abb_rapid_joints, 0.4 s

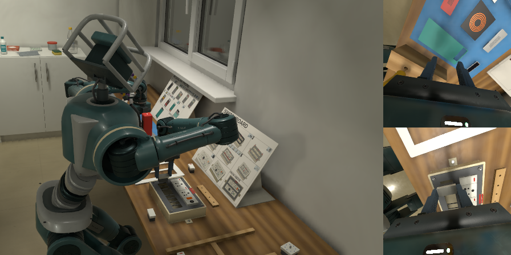R joints 104 7 -105 120 -84 71 20, 271 27 92, -1 0 -100, 100 0 -1, 44. L joints 115 102 -111 120 -93 95 -47, 299 457 117, 0 0 -100, 91 41 0, 48. Torso joints 271. Base. Camera -194 -1115 814, 41 83 -38, 91 -41 9
T_ROB_R: MoveAbsJ [103.6,6.9,-105.4,120.1,-84.5,71.4,20.2], vmax, fine, tool0;
T_ROB_R: g_MoveTo 43.9;
T_ROB_L: MoveAbsJ [114.5,102.2,-111.1,120.3,-92.6,95.1,-46.7], vmax, fine, tool0;
T_ROB_L: g_MoveTo 47.9;
Set_torso [270.5];
Set_base [0.0,0.0,0.0];

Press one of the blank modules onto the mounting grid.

T_ROB_R: MoveAbsJ [102.3,6.5,-107.1,119.7,-86.5,70.4,20.8], vmax, fine, tool0;
T_ROB_R: g_MoveTo 32.9;
Set_base [0.1,0.0,0.0];
